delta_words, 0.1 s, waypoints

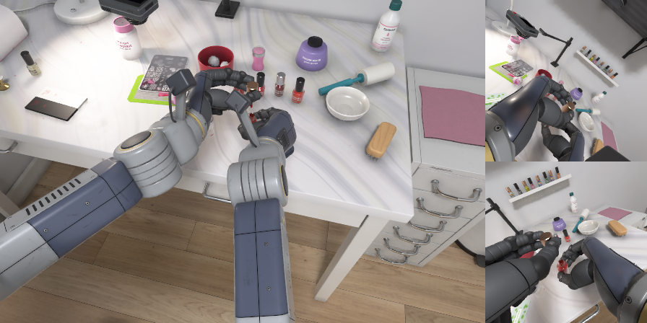R 21 482 444, -44 60 67, 83 0 55, 17, tips 16 30 124, 24 63 126, 6 62 125, -10 43 56, -22 42 51. L 15 395 445, 85 29 43, 45 -1 -89, 15, tips 14 -30 124, 23 -60 125, 6 -60 126, -10 -43 56, -22 -41 51. Camera 585, 1 81 59, 100 -1 0

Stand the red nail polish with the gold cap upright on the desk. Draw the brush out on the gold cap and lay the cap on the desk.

R near 1 tipaway 0 close 14t501511497i499493498m500495498r500499500l501500500 L right 1 up 6 tipaway 0 close 15t501488497i499507498m500504498r500500500l500500500
